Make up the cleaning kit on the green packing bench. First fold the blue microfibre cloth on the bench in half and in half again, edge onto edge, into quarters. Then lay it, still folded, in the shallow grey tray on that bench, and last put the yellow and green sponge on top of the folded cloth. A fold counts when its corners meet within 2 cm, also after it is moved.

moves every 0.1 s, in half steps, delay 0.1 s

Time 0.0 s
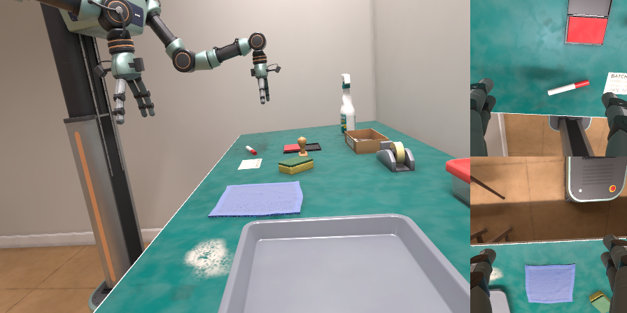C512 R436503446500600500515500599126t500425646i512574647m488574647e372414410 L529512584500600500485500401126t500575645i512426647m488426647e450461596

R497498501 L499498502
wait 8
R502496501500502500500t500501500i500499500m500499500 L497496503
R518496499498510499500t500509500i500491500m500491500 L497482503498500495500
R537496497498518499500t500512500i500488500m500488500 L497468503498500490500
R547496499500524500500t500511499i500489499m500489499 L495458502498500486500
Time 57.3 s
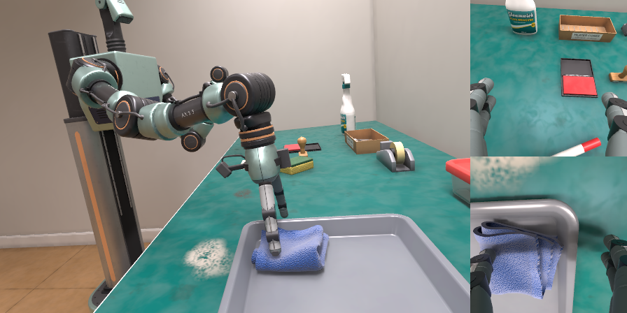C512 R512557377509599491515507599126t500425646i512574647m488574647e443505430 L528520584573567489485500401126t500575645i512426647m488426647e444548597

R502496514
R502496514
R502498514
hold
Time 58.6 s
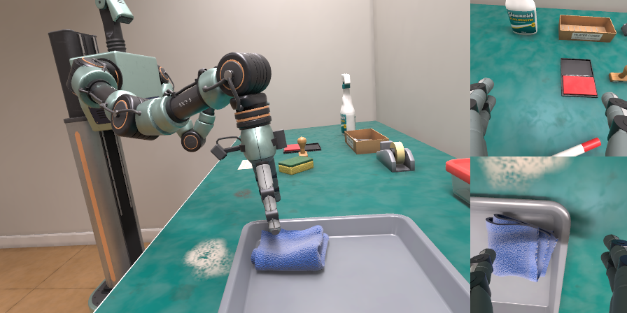C512 R510548377508599493503507600126t500425646i512574647m488574647e442504428 L528520584573567489485500401126t500575645i512426647m488426647e444548597

R466498478501464507500
R466498478502464505500
R464496477502464505500
R464496477502464505500
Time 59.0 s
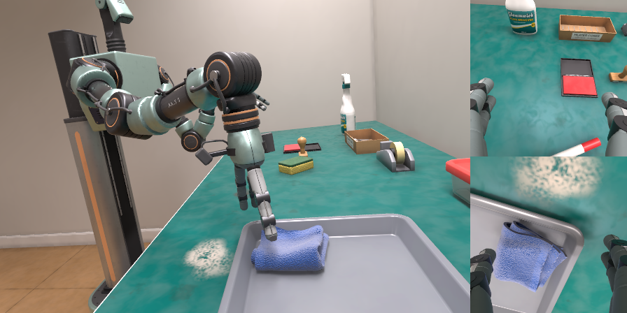C512 R504548372505600495478506597126t500425646i512574647m488574647e440503425 L528520584573567489485500401126t500575645i512426647m488426647e444548597

R466498478502466505500
R470510480500468504500
R474524484500472504500
R484536492501482503500
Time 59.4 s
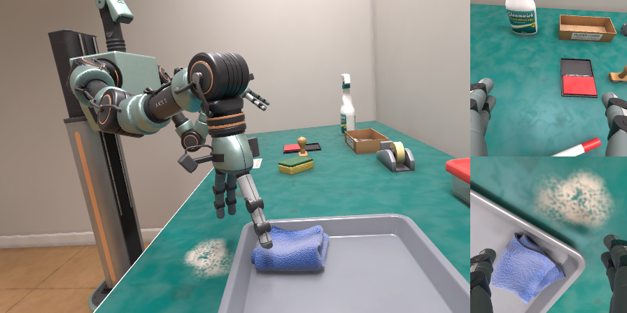C512 R497549367502600497455503589126t500425646i512574647m488574647e437501423 L528520584573567489485500401126t500575645i512426647m488426647e444548597

R492542498
R498538504
R498528504
R498512508
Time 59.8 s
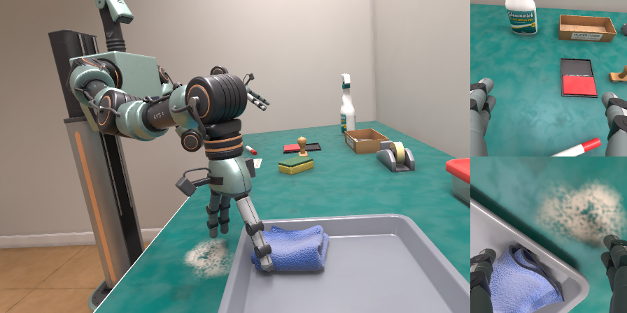C512 R495558366501600498448502585126t500425646i512574647m488574647e437502423 L528520584573567489485500401126t500575645i512426647m488426647e444548597

R500500513500500500500
R501494516
R501494516
R501492516
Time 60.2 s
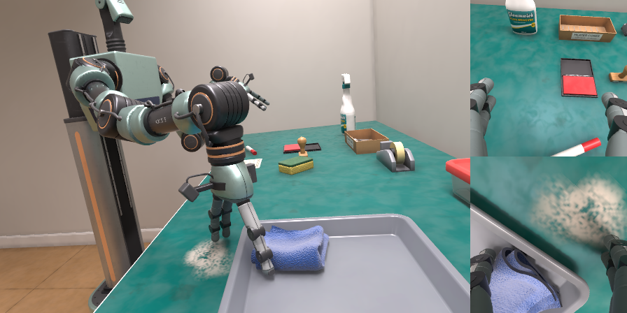C512 R495559368501600498448502585126t500425646i512574647m488574647e437504424 L528520584573567489485500401126t500575645i512426647m488426647e444548597

R503490517
R502490514
R502490514
R503490512
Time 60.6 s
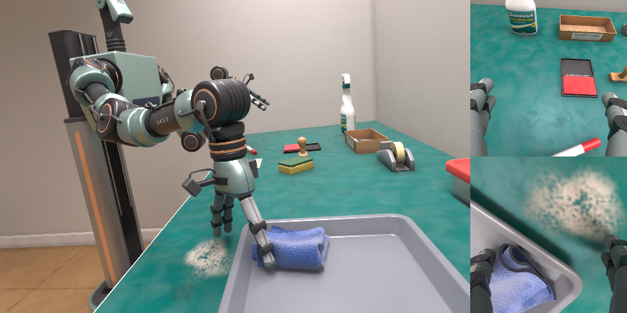C512 R496558371501600498448502585126t500425646i512574647m488574647e436506424 L528520584573567489485500401126t500575645i512426647m488426647e444548597

R503490512
R502492510
hold
hold
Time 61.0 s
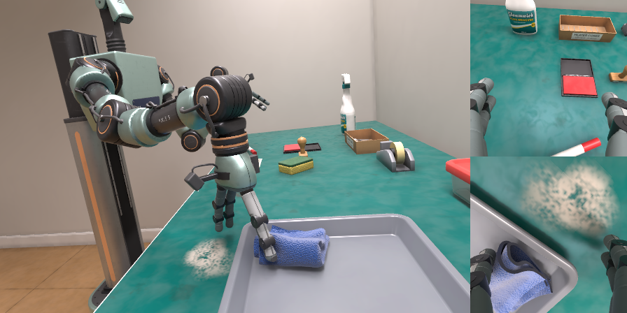C512 R497557372501600498448502585126t500425646i512574647m488574647e436507424 L528520584573567489485500401126t500575645i512426647m488426647e444548597

hold
R497494505
R498490508500502500500
R500490509
R502490510
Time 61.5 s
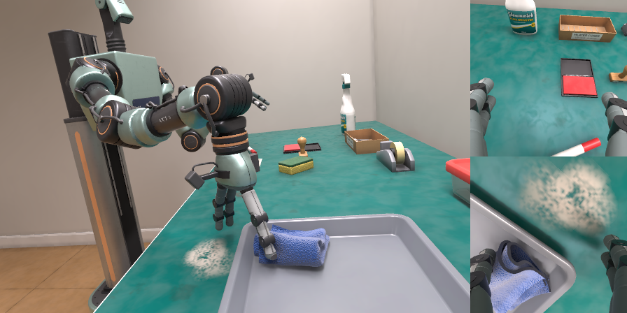C512 R497556373501600498449502586126t500425646i512574647m488574647e435507424 L528520584573567489485500401126t500575645i512426647m488426647e444548597

R501492512
R501494512
R501494512
R502494510
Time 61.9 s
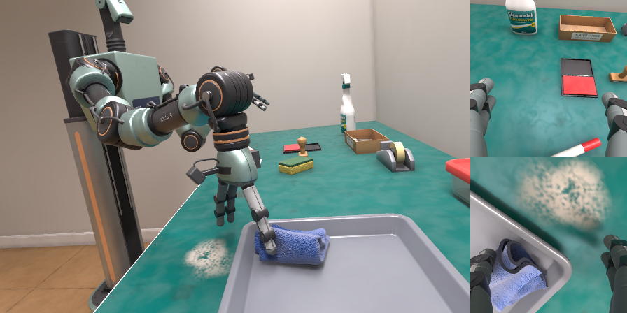C512 R498555375501600498449502586126t500425646i512574647m488574647e435508425 L528520584573567489485500401126t500575645i512426647m488426647e444548597

R501494507
R500496504
hold
hold
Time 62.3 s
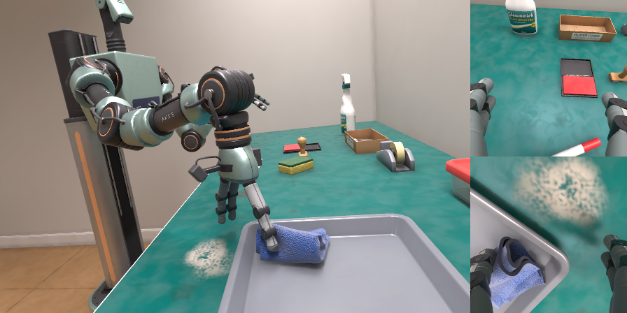C512 R499555376501600498449502586126t500425646i512574647m488574647e435508425 L528520584573567489485500401126t500575645i512426647m488426647e444548597

R495496496
R492496488
R491494481
R493490477
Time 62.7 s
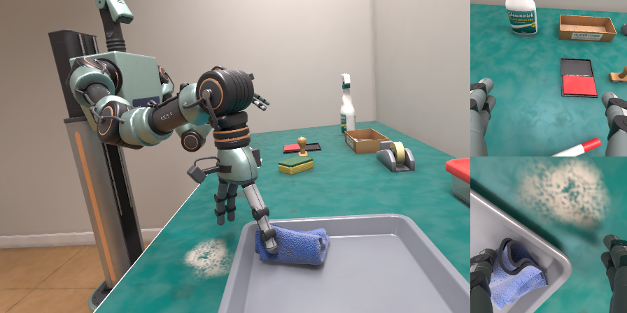C512 R498555374501600498449502586126t500425646i512574647m488574647e436508425 L528520584573567489485500401126t500575645i512426647m488426647e444548597

R497480479500506500500
R503472484498514499500
R511466494496522498500
R516466503496526500500
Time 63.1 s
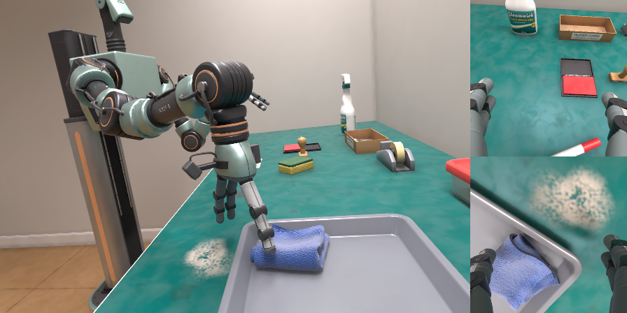C512 R498551370501600498454502589126t500425646i512574647m488574647e438503424 L528520584573567489485500401126t500575645i512426647m488426647e444548597

R518466508496528498500
R517472510496526498500
R510480507
hold
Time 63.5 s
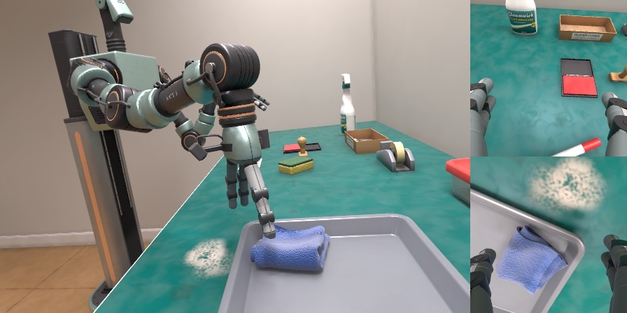C512 R502546371501600495471505596126t500425646i512574647m488574647e441499425 L528520584573567489485500401126t500575645i512426647m488426647e444548597

hold
hold
R495502515500492500500
R492506532502484501500
R491510544502474501500
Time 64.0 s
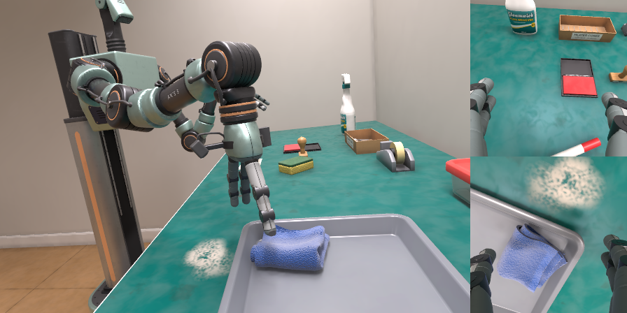C512 R502545372501600495470505595126t500425646i512574647m488574647e441500425 L528520584573567489485500401126t500575645i512426647m488426647e444548597

R490510546504470502500
R490520546504472502500
R491528538504478502500
R495534524502486501500
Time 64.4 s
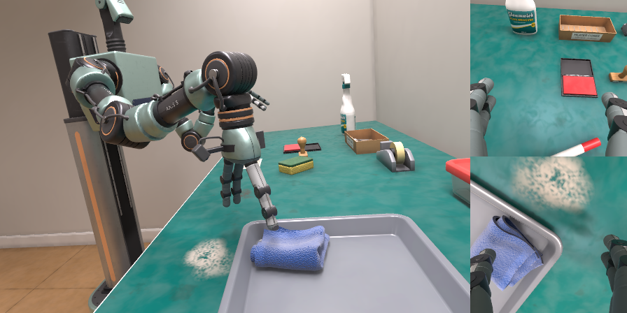C512 R501549380501600497453503588126t500425646i512574647m488574647e436509426 L528520584573567489485500401126t500575645i512426647m488426647e444548597

R497534512
R498528504
R497518501
R497508497
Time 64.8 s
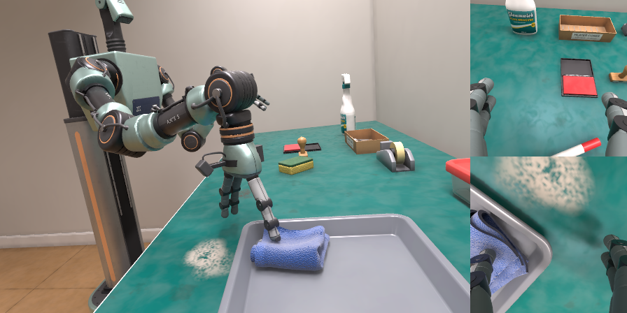C512 R500556383501600498447502585126t500425646i512574647m488574647e434513427 L528520584573567489485500401126t500575645i512426647m488426647e444548597

R495502491
R495498487
R493498486
R493496486t500500499
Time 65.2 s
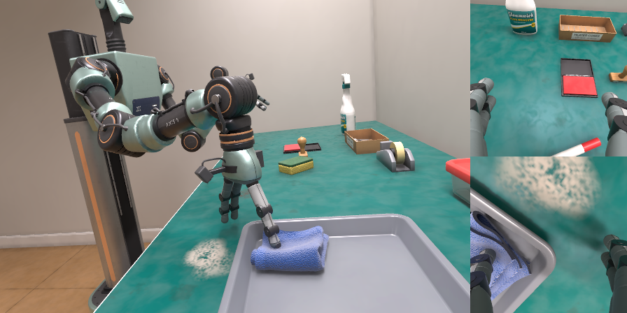C512 R500557381501600498447502585126t500425646i512574647m488574647e434512427 L528520584573567489485500401126t500575645i512426647m488426647e444548597

R494496484
R494496484
R494498484
R495498487
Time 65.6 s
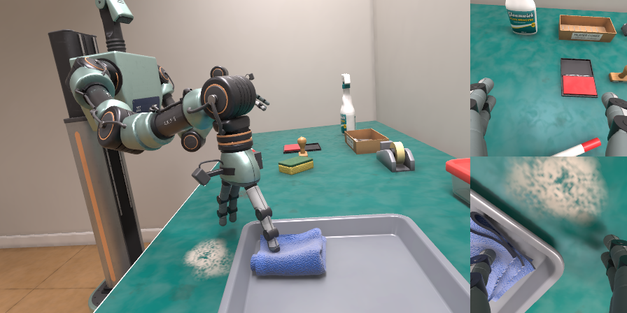C512 R499557378501600498447502585126t500425645i512574647m488574647e435510426 L528520584573567489485500401126t500575645i512426647m488426647e444548597

R494494489
R496482494t500499500
R498468499500502500500
R505456504498510499500
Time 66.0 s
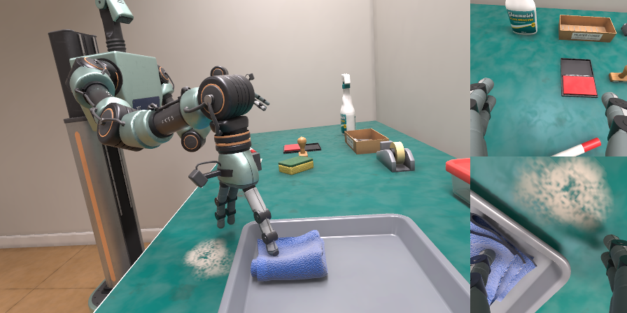C512 R498556375501600498447502585126t500425645i512574647m488574647e435509425 L528520584573567489485500401126t500575645i512426647m488426647e444548597

R513452506496520498500t500501501
R518458508495526497500
R518466508495526497500
R510482507498516499500
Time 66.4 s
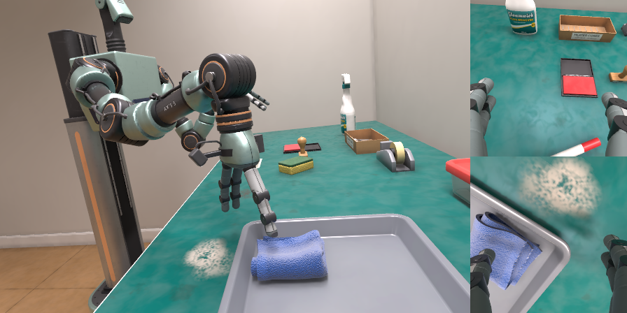C512 R501548376501600496458504590126t500425646i512574647m488574647e438506425 L528520584573567489485500401126t500575645i512426647m488426647e444548597

R503492503
hold
hold
hold
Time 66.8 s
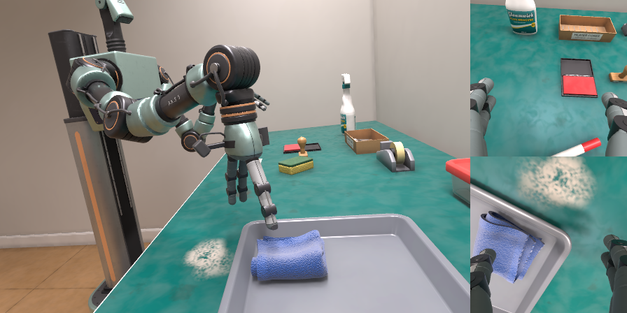C512 R502546376501600495464505593126t500425646i512574647m488574647e439505426 L528520584573567489485500401126t500575645i512426647m488426647e444548597

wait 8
R502496496497508497500t500508500i500491500m500492500
R505496489496516494500t500512500i500488500m500488500
R507496485496518494500t500510499i500489499m500489499
R507496485496518494500t500508499i500490499m500490499
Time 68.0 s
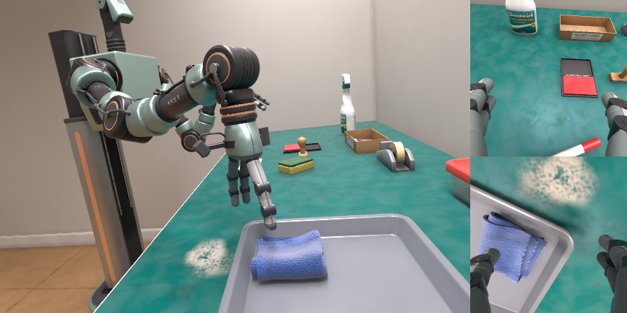C512 R503546375503600494469507595116t500433646i512566647m488566647e439505426 L528520584573567489485500401126t500575645i512426647m488426647e444548597

R506498487495518496500t500506500i500489500m500489500
R505496485496520494500t500506500i500488500m500488500
R506496487498520495500t500506500i500488500m500488500
R505496485496518494500t500507499i500488495m500488495
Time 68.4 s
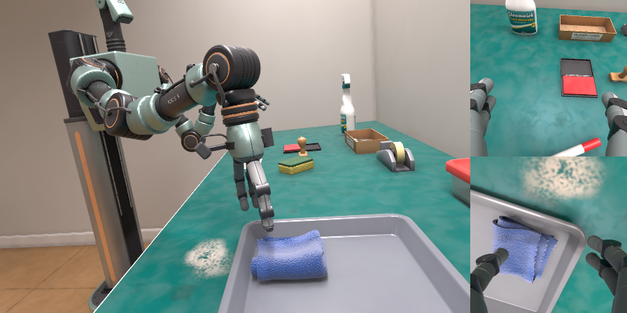C512 R504546372506599491482510598093t500442646i512552647m488552647e440503426 L528520584573567489485500401126t500575645i512426647m488426647e444548597

R506498487496518494500t500508500i500488490m500488490
R507496485496518494500t500508500i500487485m500487485
R506496487496518494500t500509497i500489489m500489489
R506496487497518492500t500509493i500490494m500489494
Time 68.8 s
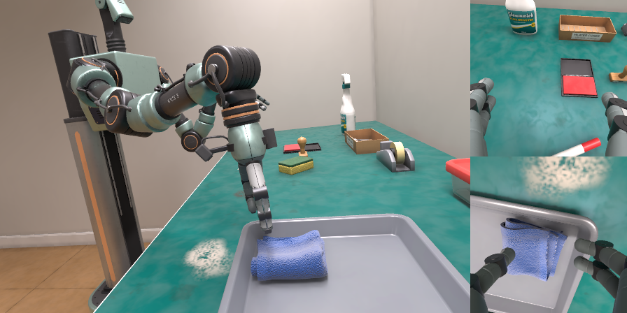C512 R506546368508599488495512599067t500451646i512535637m488535637e441501426 L528520584573567489485500401126t500575645i512426647m488426647e444548597

R504498486499518493500t500509489i500497498m500497498
R505500485499518493500t500512487i500496499m500496499
R506504487498518495500t500511491
R504510491498516495500t500508495
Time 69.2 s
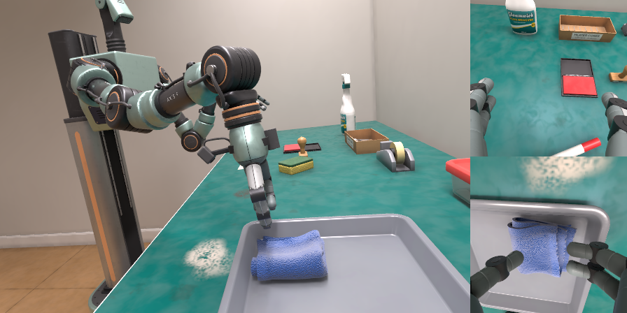C512 R508546365511598486509513599045t500465634i512527631m488527631e442499425 L528520584573567489485500401126t500575645i512426647m488426647e444548597

R503514495t500503500i500499500m500499500
R501518498499504497500t500496504i500498500m500498500
R499518502t500503500i500499500m500499500
R498518504t500504498
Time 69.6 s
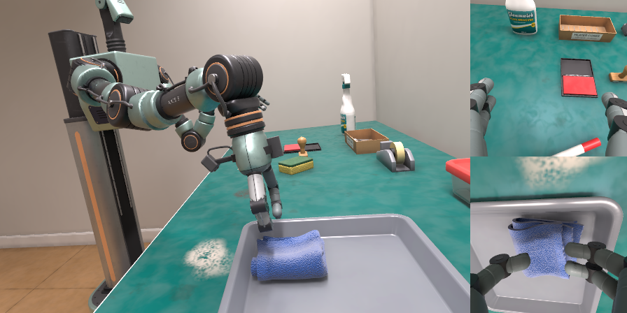C512 R509550363513598484517514598037t500471631i512525630m488525630e442499426 L528520584573567489485500401126t500575645i512426647m488426647e444548597

R497510501
R497502501
hold
hold
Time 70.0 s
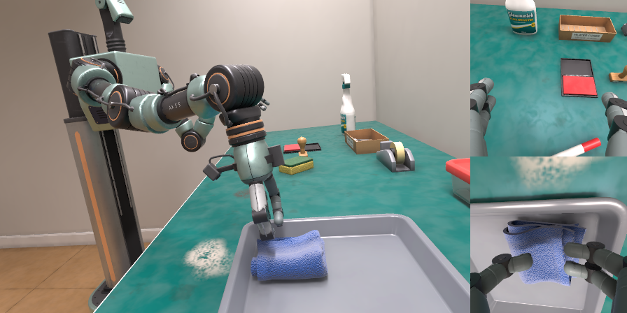C512 R509553363513598484517514598033t500474629i512524630m488524630e442499426 L528520584573567489485500401126t500575645i512426647m488426647e444548597

R497506505
R497518507
R497524505499498502500
R497522503
R498516504
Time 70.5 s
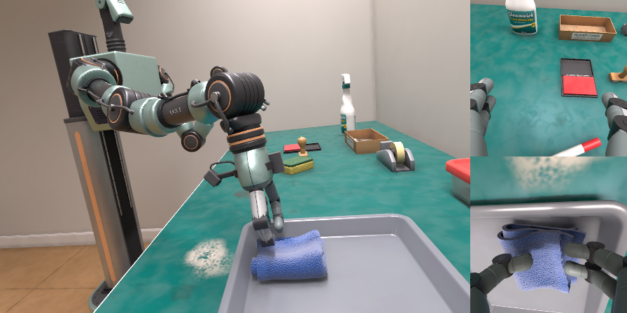C512 R508556363512598484516514598033t500474629i512524630m488524630e442501426 L528520584573567489485500401126t500575645i512426647m488426647e444548597

R497512503
hold
R498498504
hold
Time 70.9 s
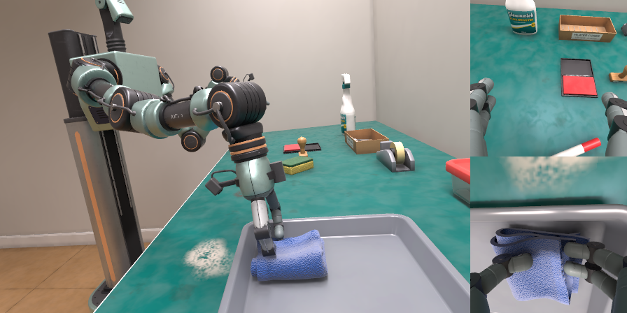C512 R509559363512598484516514598033t500474629i512524630m488524630e443501427 L528520584573567489485500401126t500575645i512426647m488426647e444548597

hold
Rt500503500i500496500m500496500
Rt500504500i500495500m500495500
Ri500495500
Rt500503500i500495500m500495500
Rt500503500i500495500m500495500
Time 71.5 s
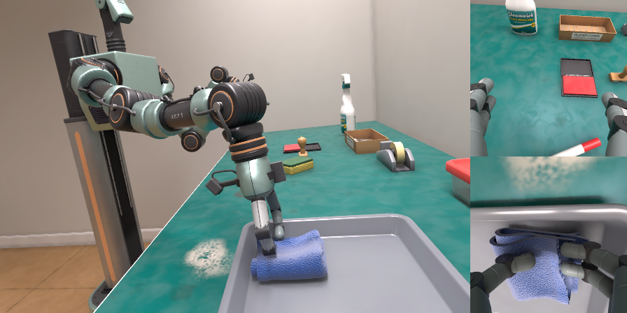C512 R509559363512598484516514598026t500478629i512520630m488520630e443501427 L528520584573567489485500401126t500575645i512426647m488426647e444548597

Rt500503500i500495500m500495500
Rt500504500i500495500m500495500
Rt500504500i500495500m500495500
Rt500504500i500495500m500495500
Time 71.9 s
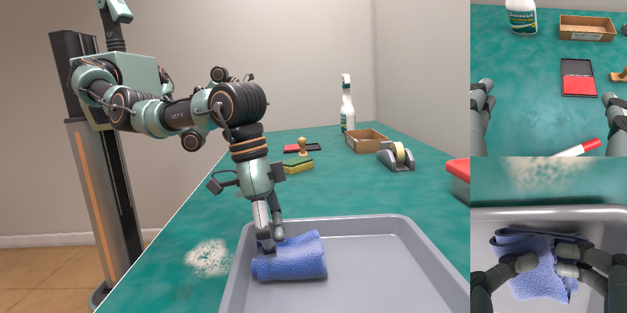C512 R509559363512598484516514598016t500481630i512514630m488514630e443501427 L528520584573567489485500401126t500575645i512426647m488426647e444548597

Rt500504500i500495500m500495500
Rt500504500i500495500m500495500
Rt500504500i500495500m500495500
Rt500505499i500495500m500495500
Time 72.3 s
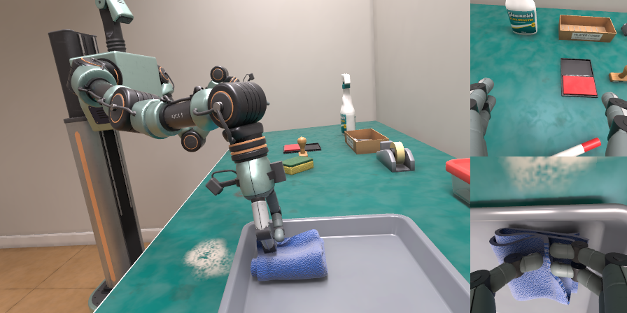C512 R509559363512598484516514598006t500486630i512509631m488509630e443501427 L528520584573567489485500401126t500575645i512426647m488426647e444548597

Rt500505499i500495500m500495500
Rt500505500i500495500m500495500
Rt500503500i500495500m500495500
Rt500504497i500496498m500497498
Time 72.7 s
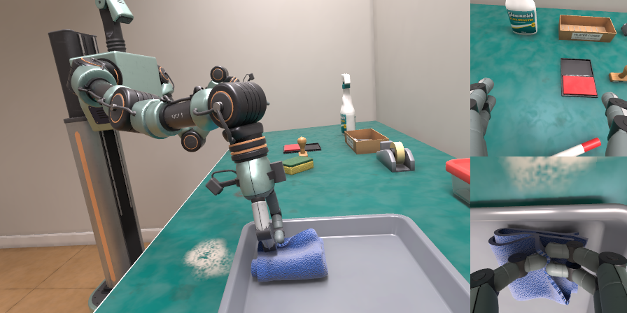C512 R509559363512598484516514598000t500489631i512505632m488504632e443501427 L528520584573567489485500401126t500575645i512426647m488426647e444548597

Rt500508495i500494496m500494496
Rt500510493i500492494m500493495
Ri500492495
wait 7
R497490501496502498500
R499482502494502499500
R498476504491502500500
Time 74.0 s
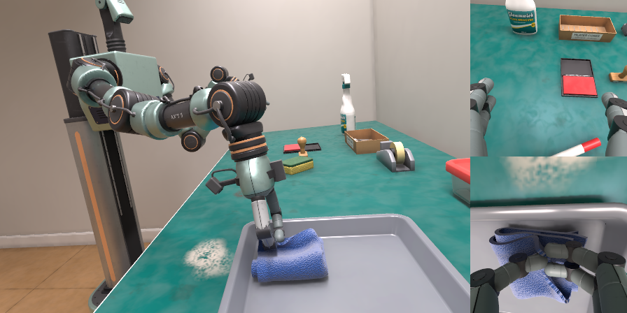C512 R509558363512598482517516597000t500490630i512504631m488502631e442502427 L528520584573567489485500401126t500575645i512426647m488426647e444548597

R500476504490500502500
R501478507488500503500
R504478511488502503500
R506484516489502506500
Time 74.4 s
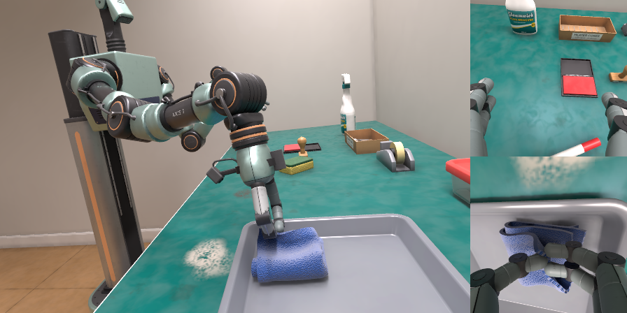C512 R509554364511596475517523596000t500490630i512504631m488502630e441505427 L528520584573567489485500401126t500575645i512426647m488426647e444548597

R504488520489502506500
R506492520491502505500
R503496517494502504500
R502498510
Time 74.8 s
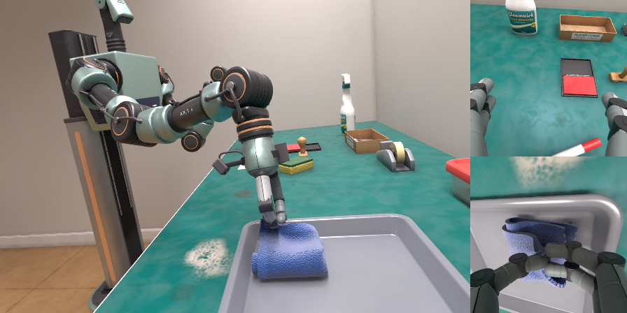C512 R511552367507595469517530594000t500490630i512504631m488502630e441509430 L528520584573567489485500401126t500575645i512426647m488426647e444548597

hold
hold
hold
R499500506505498498500
R501504512513496495500
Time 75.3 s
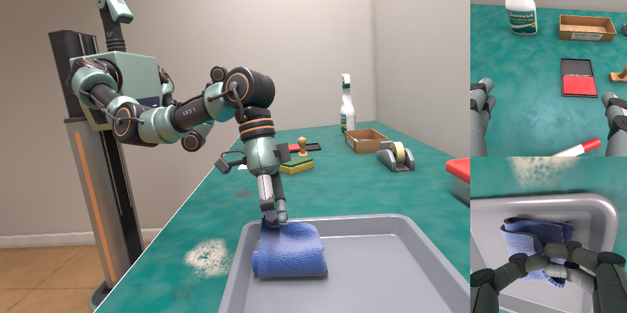C512 R511553367506594468517531594000t500490630i512504631m488502630e442509431 L528520584573567489485500401126t500575645i512426647m488426647e444548597

R500506513519496493500
R500508513519498493500
R501508512519498493500
R501508512518498490500t500509495
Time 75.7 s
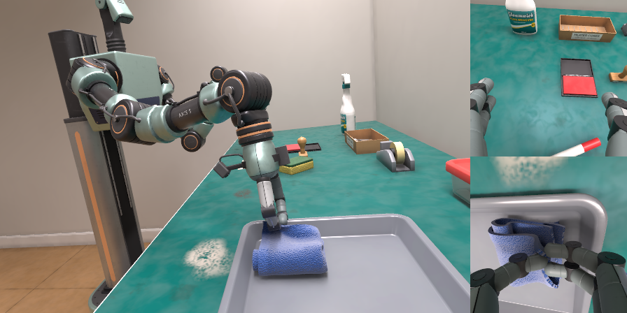C512 R512555370511597480516518597000t500490630i512504631m488502630e441507429 L528520584573567489485500401126t500575645i512426647m488426647e444548597

R498506508515498491500
R497506507514498493500
hold
hold
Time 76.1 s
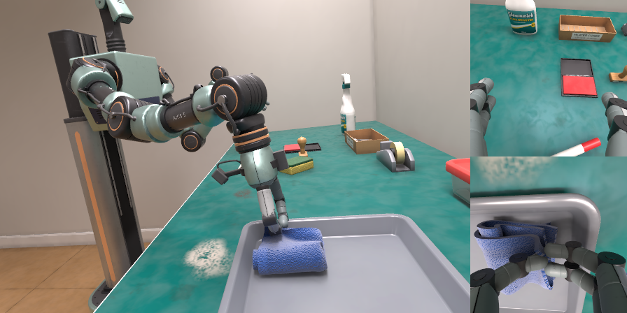C512 R512557371516598491515507599000t500490630i512504631m488502630e441505428 L528520584573567489485500401126t500575645i512426647m488426647e444548597

R498498504
hold
hold
R499498497
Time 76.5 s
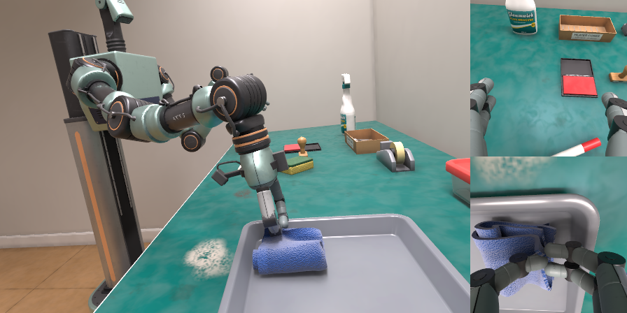C512 R512557371516598491515507599000t500490630i512504631m488502630e441505427 L528520584573567489485500401126t500575645i512426647m488426647e444548597

R496500494499502497500
R497502492
R495502491
hold
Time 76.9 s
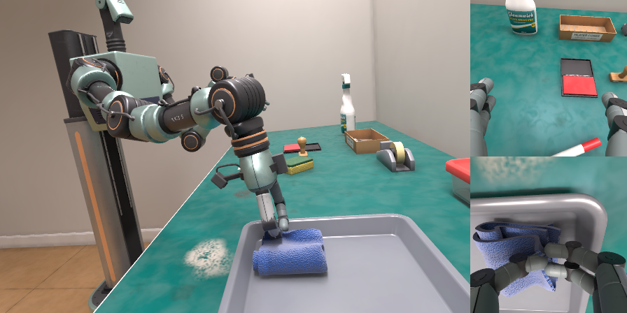C512 R512558370517598490516507598000t500490630i512504631m488502630e441505427 L528520584573567489485500401126t500575645i512426647m488426647e444548597

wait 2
Rt500507495i500495496m500496497
Rt500499497i500504498m500505499
Rt500490499i500514499m500515500
Rt500487501i500516500m500517501
